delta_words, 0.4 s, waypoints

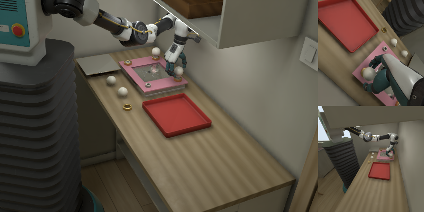R 148 937 1733, 29 93 23, -73 37 -58, 55, tips 15 12 124, 24 82 125, 6 82 125, -10 41 64, -22 40 57. Base. Camera 1033, 3 55 83, 100 -6 0

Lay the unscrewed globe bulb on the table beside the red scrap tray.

R right 1 away 1 cw 54 open 1t500500500i500500500m500500500r500499502l501500502 B500500500
